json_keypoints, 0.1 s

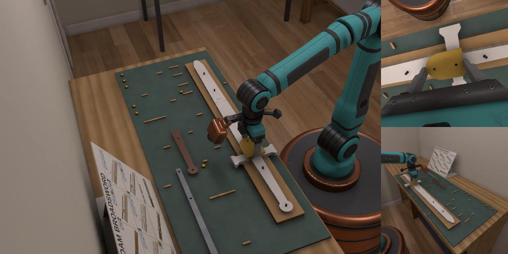R 513 197 63, -1 0 -100, -19 98 0, 86. Base. Camera 812 1183 1167, -7 -71 -70, -99 15 -5
{"arm": {"points": [513.6, 196.6, 183.0, 523.1, 144.7, 62.9, 502.8, 248.7, 63.1]}, "base": [0.0, 0.0, 0.000]}

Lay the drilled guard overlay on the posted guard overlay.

{"arm": {"points": [513.5, 196.7, 176.9, 522.1, 149.9, 56.8, 503.6, 243.9, 57.0]}}
